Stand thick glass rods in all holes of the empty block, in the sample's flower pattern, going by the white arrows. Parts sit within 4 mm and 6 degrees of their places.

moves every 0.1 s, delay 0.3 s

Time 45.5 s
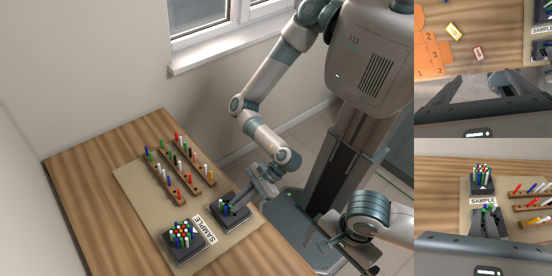C546 R521737389434570474464500593011e538702486 L576696324500600500442500582128e656626296

R502496502
R505491503
R510482506
R514472509
R511470517502500496500e494496499
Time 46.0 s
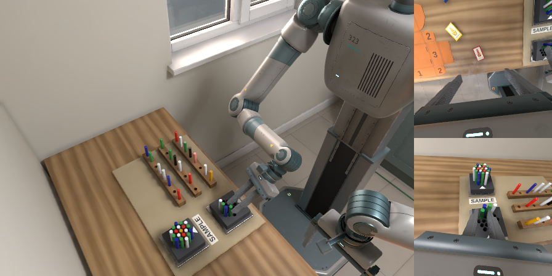C546 R521736390434570474464500593026e538702487 L576696324500600500442500582128e656626296

R500477528504500490500e486492509
R487488537507500484500
R479497542508499480500
R476501544509499479500
R475503544509499479500
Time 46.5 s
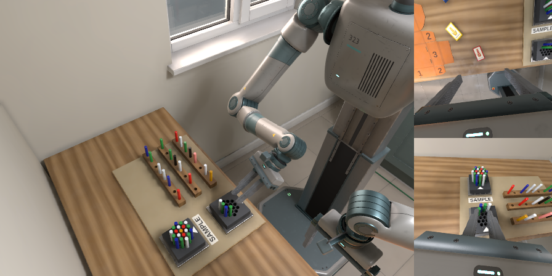C546 R524727396438575476464500593026e536701487 L576696324500600500442500582128e656626296

R475503543509499479500
R475502543509499479500e475480530
R475502543509499479500e467470531
R475501543509499479500e460461532
R475501543509499478500e458454532
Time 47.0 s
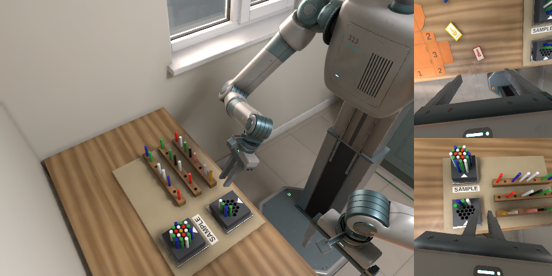C546 R514728413464592486462499592026e528696500 L576696324500600500442500582128e656626296

R476501543508499478500e460452531
R478505540507500482500e467455529
R480510534e479467527
R485516525502500495500
R491520515
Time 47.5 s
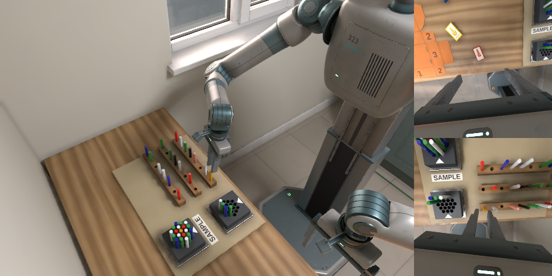C546 R503729430493600498460499592026e513681514 L576696324500600500442500582128e656626296

R496519507
R499515503500500500500
R500510501
hold
hold
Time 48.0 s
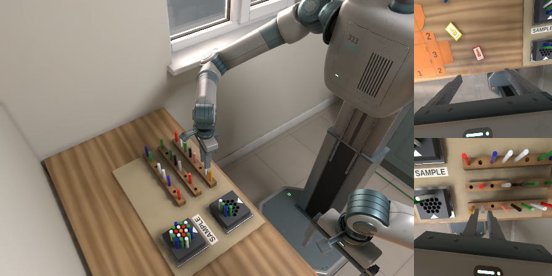C546 R498736438500600501460500592026e508673522 L576695324500600500442500582128e656626296

hold
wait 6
R502499500
hold
hold
hold
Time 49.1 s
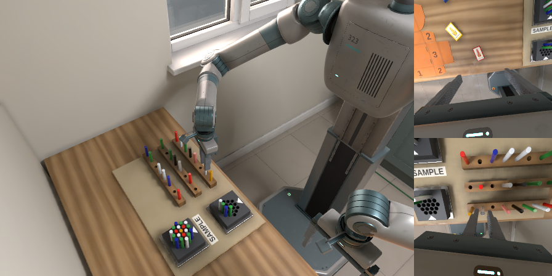C546 R498738438500600501460500592026e509674522 L576696324500600500442500582128e656626296

R501499501500500500474
hold
hold
R500499500
R500498500
R500492500
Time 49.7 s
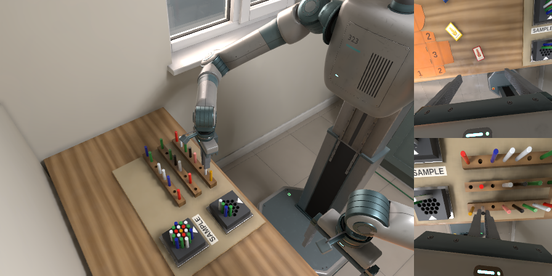C546 R498738438500600501460500592011e509674522 L576696324500600500442500582128e656626296

R501483501
R501468501
R501455500e487483496
R502444497e477469493
R505441490e469456487
R512447477e467453474
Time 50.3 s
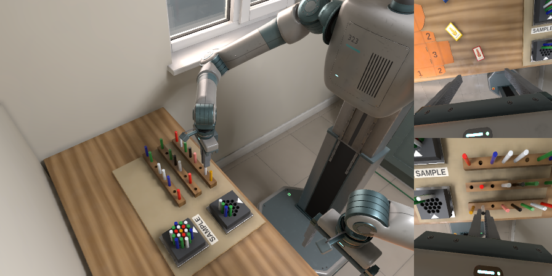C546 R498734438500600501460500592011e508673522 L576696324500600500442500582128e656626296

R518458463e472461459
R523473451e480473446
R526485444e488486439
R528494441e492487436
R528498441e498493436
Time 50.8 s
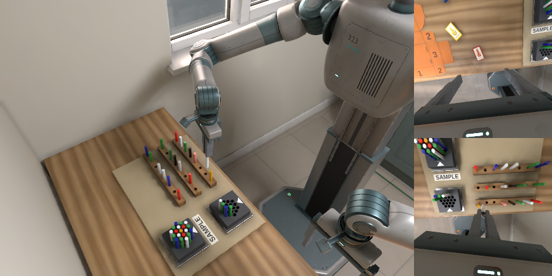C546 R501712432500600501460499592011e497658515 L576695324500600500442500582128e656626296

R526498443e502495438
R524499447
R521500455
R518502464
R513504476
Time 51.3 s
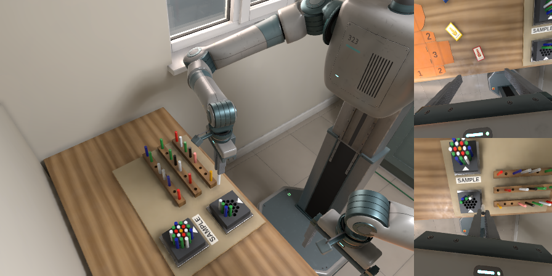C546 R511709408500600501460499592011e494653490 L576696324500600500442500582128e656626296

R508505485
hold
hold
R500500501
hold
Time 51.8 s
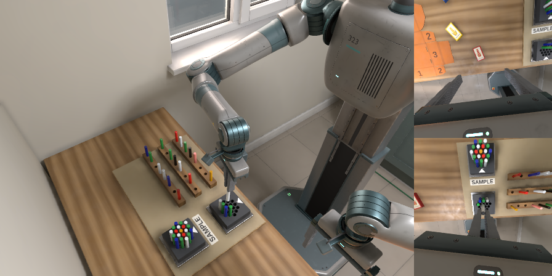C546 R518710393500600501460499592011e498654474 L576696324500600500442500582128e656626296

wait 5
R500499503
hold
hold
hold
hold
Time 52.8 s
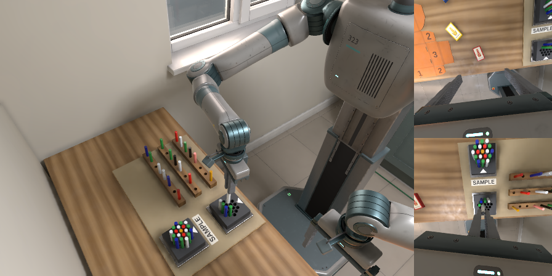C546 R518711392500600501460499592011e498655474 L576696324500600500442500582128e656626296

R500507502
R500516503
R500530503
R500538503
R500539502
R501534502
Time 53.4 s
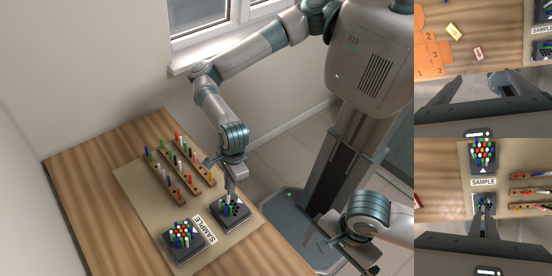C546 R518714392500600501460499592011e498656474 L576696324500600500442500582128e656626296

R500525501
R500520501
R500515501
R500513502
R500508502e501501499
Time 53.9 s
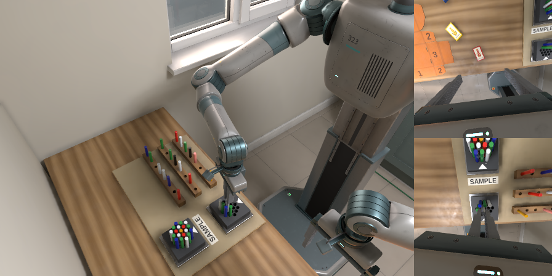C546 R518728393500600501460499592011e502663476 L576696324500600500442500582128e656626296

R500504502e500498498
hold
hold
hold
R500499502500500500515
